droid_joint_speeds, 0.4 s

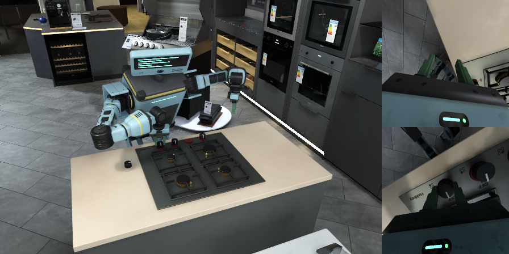R joints 112 39 -82 136 -82 90 -55, 305 -111 905, -17 10 -98, 47 88 0, 35. L joints 140 86 -92 128 -77 103 -94, 355 396 997, 1 0 -100, 67 -74 1, 51. Torso joints 377. Base. Camera 1586 -764 1812, -72 49 -49, 56 83 0

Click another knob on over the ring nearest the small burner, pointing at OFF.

[0.00, 0.00, 0.00, 0.00, -0.01, 0.00, -0.01, 0.54, 0.00, 0.00, 0.00, 0.00, 0.00, 0.00, 0.00, 0.53, 0.000, 0.000, 0.000, 0.000]
